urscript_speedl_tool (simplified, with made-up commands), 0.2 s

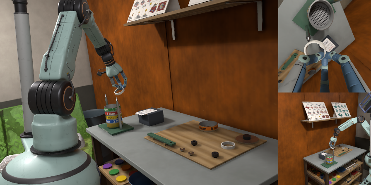R -128 241 1437, 26 93 27, 63 -38 67, 1, tips 0 -9 147, 7 4 146, -7 4 146. Base. Camera 498, -2 19 98, 99 12 0

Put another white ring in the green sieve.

speedl(in_tool([0.116, 0.006, -0.008, -0.08, 0.02, 0.03]), a=5)
rq_move(255)
set_thumb([0.000, 0.000, 0.000])
set_index([0.000, 0.000, 0.000])
set_middle([0.000, 0.000, 0.000])
set_base([0.000, 0.000, 0.00])
